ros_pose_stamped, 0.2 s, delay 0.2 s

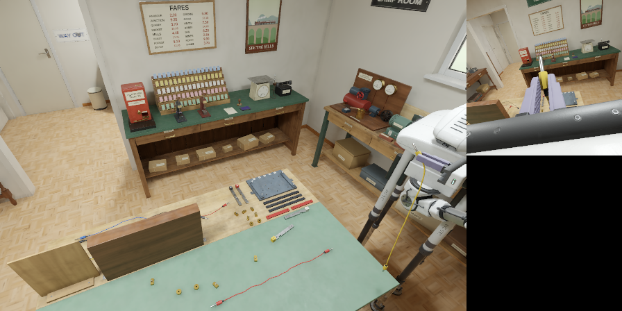R 612 10 770, -7 -100 -6, -100 7 0, 13. Base. Camera 1457 175 1230, -45 -66 -60, -83 56 0
pose: {position: {x: 0.6123, y: 0.0096, z: 0.7698}, orientation: {x: 0.496, y: -0.533, z: 0.468, w: 0.501}}
gripper: {position: 0.0133}
base: {forward: 0.0000, left: 0.0000, turn_left: 0.000}

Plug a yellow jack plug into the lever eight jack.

pose: {position: {x: 0.6125, y: 0.0100, z: 0.7697}, orientation: {x: 0.497, y: -0.532, z: 0.468, w: 0.501}}
gripper: {position: 0.0000}
base: {forward: -0.0194, left: -0.0203, turn_left: 0.033}
